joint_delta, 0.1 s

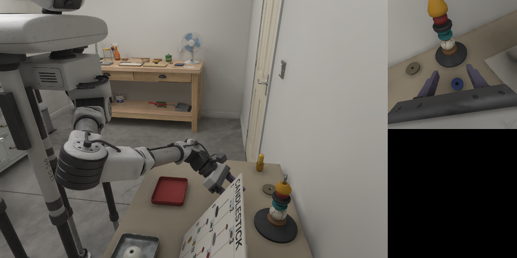R joints 69 94 -112 130 20 -71 -80, 760 -92 82, 78 -24 -57, -28 -96 1, 66. Torso joints 664. Base. Camera 692 -688 617, -12 89 -44, 99 14 0

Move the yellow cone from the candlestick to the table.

R491540555464578530465500 B500500500
